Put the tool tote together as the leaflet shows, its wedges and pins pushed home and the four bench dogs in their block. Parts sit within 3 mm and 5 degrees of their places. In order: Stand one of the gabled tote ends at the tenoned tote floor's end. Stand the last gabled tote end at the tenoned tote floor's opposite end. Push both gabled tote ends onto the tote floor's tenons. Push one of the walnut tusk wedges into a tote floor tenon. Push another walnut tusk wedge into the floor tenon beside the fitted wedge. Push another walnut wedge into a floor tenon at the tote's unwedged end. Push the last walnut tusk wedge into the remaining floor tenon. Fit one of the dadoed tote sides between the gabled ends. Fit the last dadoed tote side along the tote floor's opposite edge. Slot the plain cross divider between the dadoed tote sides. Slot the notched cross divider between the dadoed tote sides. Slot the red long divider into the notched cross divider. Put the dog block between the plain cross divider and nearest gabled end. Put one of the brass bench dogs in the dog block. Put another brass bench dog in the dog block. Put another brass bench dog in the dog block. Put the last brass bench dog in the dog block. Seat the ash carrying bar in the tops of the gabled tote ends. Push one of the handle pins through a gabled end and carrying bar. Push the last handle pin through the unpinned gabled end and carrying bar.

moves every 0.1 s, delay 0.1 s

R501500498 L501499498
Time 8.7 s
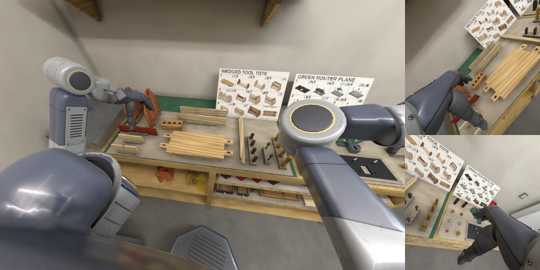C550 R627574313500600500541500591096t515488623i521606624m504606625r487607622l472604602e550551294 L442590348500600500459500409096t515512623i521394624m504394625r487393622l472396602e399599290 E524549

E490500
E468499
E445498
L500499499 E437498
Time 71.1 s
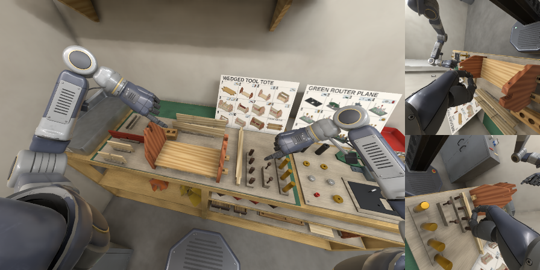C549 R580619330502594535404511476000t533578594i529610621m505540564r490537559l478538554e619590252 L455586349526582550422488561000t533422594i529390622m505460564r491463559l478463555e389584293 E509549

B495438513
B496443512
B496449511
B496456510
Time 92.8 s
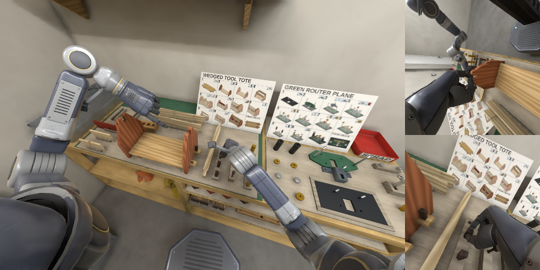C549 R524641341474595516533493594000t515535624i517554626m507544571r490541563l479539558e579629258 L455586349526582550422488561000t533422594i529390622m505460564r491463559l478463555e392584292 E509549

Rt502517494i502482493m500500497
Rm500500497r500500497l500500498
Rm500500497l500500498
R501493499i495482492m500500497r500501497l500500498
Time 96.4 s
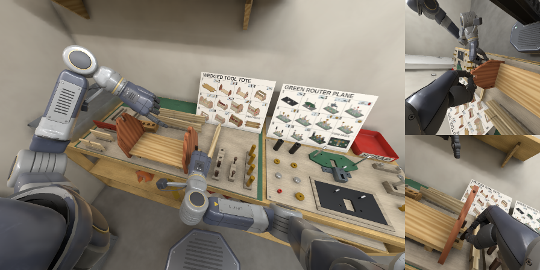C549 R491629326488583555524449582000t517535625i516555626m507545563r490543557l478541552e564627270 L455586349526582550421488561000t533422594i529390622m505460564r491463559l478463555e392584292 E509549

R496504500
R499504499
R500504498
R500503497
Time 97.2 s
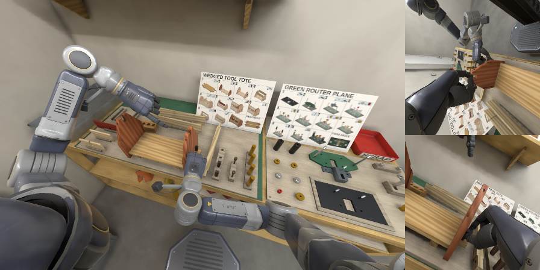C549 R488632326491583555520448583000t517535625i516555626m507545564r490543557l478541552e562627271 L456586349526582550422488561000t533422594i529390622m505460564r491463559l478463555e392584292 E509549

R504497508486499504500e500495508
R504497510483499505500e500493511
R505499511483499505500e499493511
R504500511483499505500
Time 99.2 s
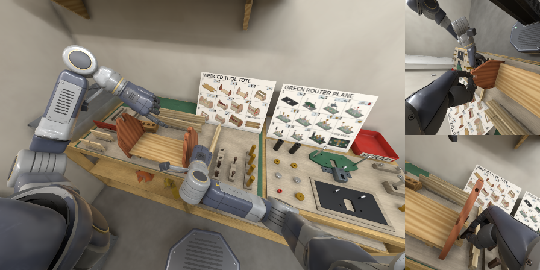C549 R493630328487591538529466590000t515536624i518555626m507545563r490543556l478541551e562626272 L456586349526582550422488561000t533422594i529390622m505460564r491463559l478463555e392584292 E509549

R504499493509504497500
hold
R501500499501500500500
hold
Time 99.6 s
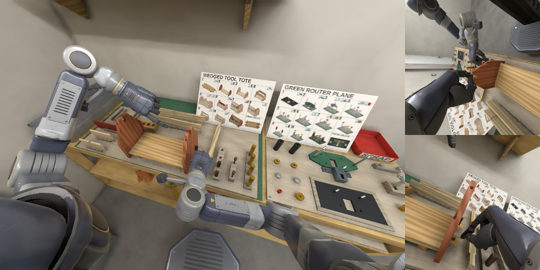C549 R494630326493586551533454582000t515536624i518555626m507545563r490543556l478541551e562627270 L456586349526582550422488561000t533422594i529390622m505460564r491463559l478463555e392584292 E509549

Rt504517494
R500499499
R496501500501504501500
R491503501503508503500
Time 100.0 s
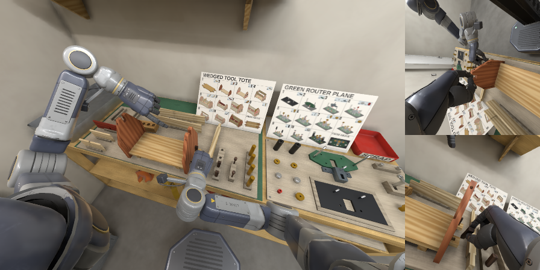C549 R494630326493585552533453582000t515536624i518555626m507545563r490543556l478541551e562627270 L456586349526582550422488561000t533422594i529390622m505460564r491463559l478463555e392584292 E509549

R488504501503510504500
R489504501503509503500
R493504501502505502500t505517494
R497505500
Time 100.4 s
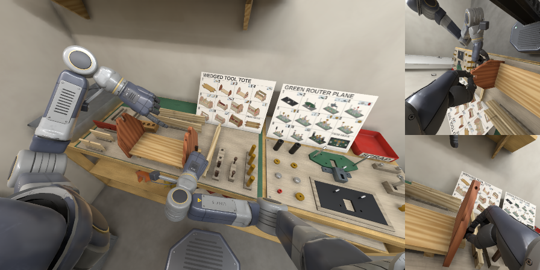C549 R490632327496583556545452575000t515536624i518555626m507545563r490543556l478541551e554626273 L456586349526582550421488561000t533422594i529390622m505460564r491463559l478463555e393584292 E509549

R499505499500500500500
R500504499
R500503498
R500502497
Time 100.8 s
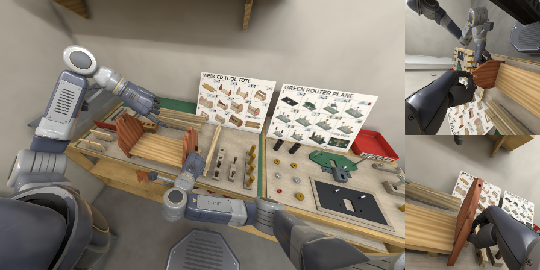C549 R488634328497583556546451574000t516536625i518555626m507545563r490543556l478541551e553626273 L456586349526582550422488561000t533422594i529390622m505460564r491463559l478463555e392584292 E509549

R499501495
R500500495499500500500
R502499500493500502500
R503498506486500505500
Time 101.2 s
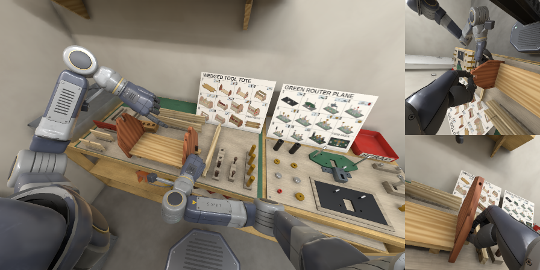C549 R488635326497583556546452574000t517535625i518555626m507545563r490543556l478541551e553626273 L456586349526582550422488561000t533422594i529390622m505460564r491463559l478463555e393584292 E509549

R504498509482499505500
R504499509482499505500
R504501509483499505500
R503503509484499505500e499493511
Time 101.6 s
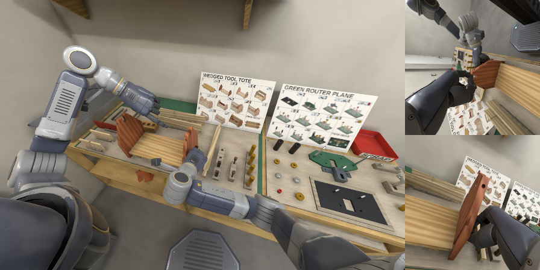C549 R489634329490593535548474584000t517535625i518554626m507545563r490543556l478541551e552625276 L456586350526582550422488561000t533422594i529390622m505460564r491463559l478463555e392584292 E509549

R503506507488500503500
R502507504494500501500
R502505500
hold
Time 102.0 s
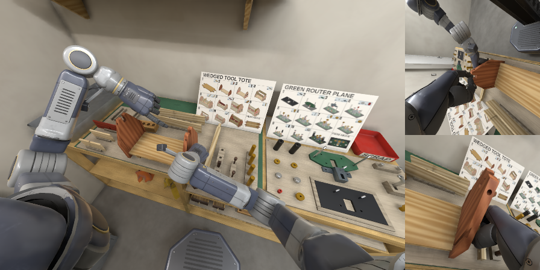C549 R489636332485597518548491587000t518535625i518555626m507545563r490543556l478541551e552623278 L456586350526582550421488561000t533422594i529390622m505460564r491463559l478463555e392584291 E509549

hold
hold
R501500500502500506500
R502501499503500511500
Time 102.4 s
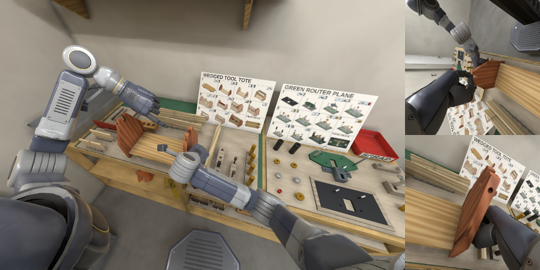C549 R490636332485597518548491587000t518535625i518555626m507545563r490543556l478541551e552623278 L456586349526582550421488561000t533422594i529390622m505460564r491463559l478463555e392584292 E509549

R504502499503500512500
R503502499504500511500
R501501499503500507500
hold
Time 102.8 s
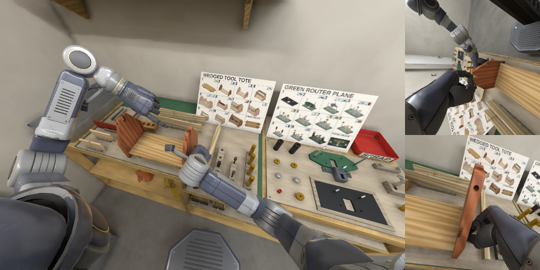C549 R490637332470593522549495587000t518535625i518555626m507545563r490543556l478541551e556628271 L456586349526582550422488561000t533422594i529390622m505460564r491463559l478463555e392584292 E509549

R500500499
hold
hold
R501497499
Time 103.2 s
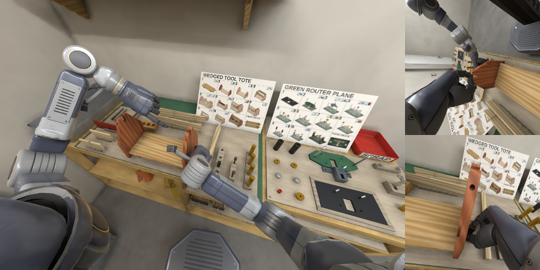C549 R490637332468592523549496587000t518535625i518555626m507545563r490543556l478541551e557628269 L455586350526582550421488561000t533422594i529390622m505460564r491463559l478463555e392584292 E509549

R502494498501500500500
R503494496505500497500
R505497494510500494500
R506498493512499492500
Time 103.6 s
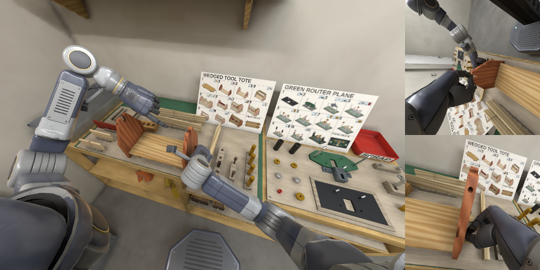C549 R491635331470592526549492587000t518535625i518555626m507545563r490543556l478541551e557628269 L456586349526582550421488561000t533422594i529390622m505460564r491463559l478463555e392584291 E509549

R506499492513499492500
R506499492513499492500t501518494i501484494e507504488
R506499492513499492500e508504488
R507499493512499492500
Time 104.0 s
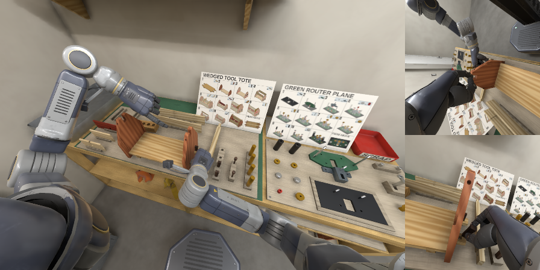C549 R493635329480588542546470584000t518535625i518555626m507545563r490543556l478541551e560631264 L456586349526582550422488561000t533422594i529390622m505460564r491463559l478463555e392584292 E509549

R506500493511499492500
R504500496508500495500
R501500498t500516494i503482493
R501500499500500500500
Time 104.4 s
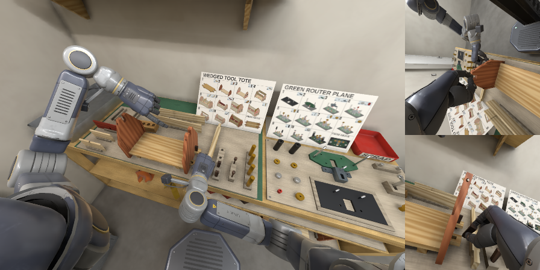C549 R496634327489582556541453578000t518537625i516556626m507545563r490543556l478541551e562633258 L456586349526582550422488561000t533422594i529390622m505460564r491463559l478463555e392584292 E509549

hold
hold
R494500500501495495500
R487501501502489490500t499516494
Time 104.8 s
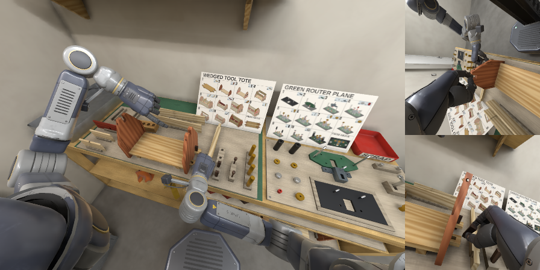C549 R496634327489582556541453578000t518536625i516556626m507545563r490543556l478541551e562633258 L456586350526582550421488561000t533422594i529390622m505460564r491463559l478463555e392584292 E509549

R485501502502487488500
R487501502501488489500
R490503501501493493500
R495504500
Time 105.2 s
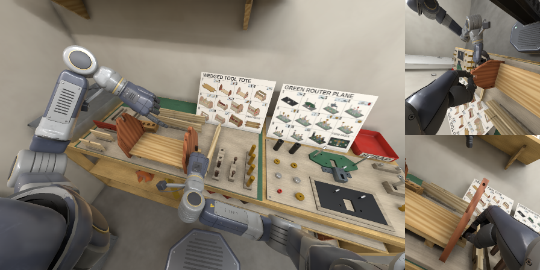C549 R490635328493583556518446582000t517536624i516556626m507545563r490543556l478541551e563631262 L456586349526582550421488561000t533422594i529390622m505460564r491463559l478463555e392584292 E509549

R499504498
R500502498
R501502498
R501501498
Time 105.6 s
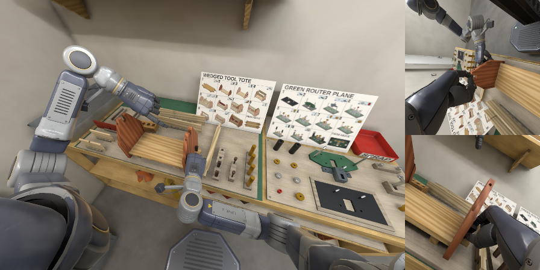C549 R488637329494582556516445582000t517536624i516556626m507545563r490543556l478541551e562631262 L456586349526582550422488561000t533422594i529390622m505460564r491463559l478463555e392584292 E509549

Rt498516494
hold
hold
R500500498
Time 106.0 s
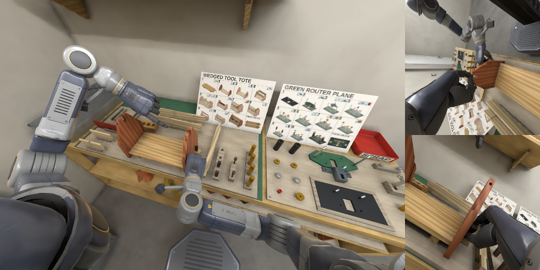C549 R488637328493582556516445582000t516536624i516556626m507545563r490543556l478541551e562631262 L456586349526582550422488561000t533422594i529390622m505460564r491463559l478463555e392584292 E509549

R500501498498500501500
R501500501492499502500
R502498504486499504500
R503499506482499505500e498493516
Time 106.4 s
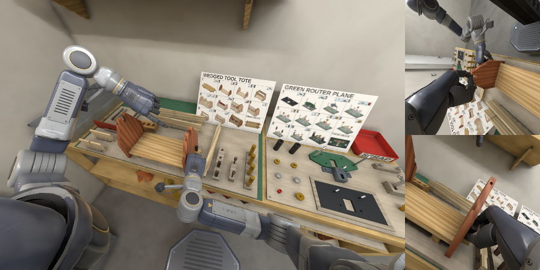C549 R488637329492585552516450585000t515536624i516556626m507545563r490543556l478541551e562631263 L456586350526582550422488561000t533422594i529390622m505460564r491463559l478463555e392584292 E509549

R504500507482499505500e498492518
R504501507483499505500
R503503507484500505500
R502505505488500503500
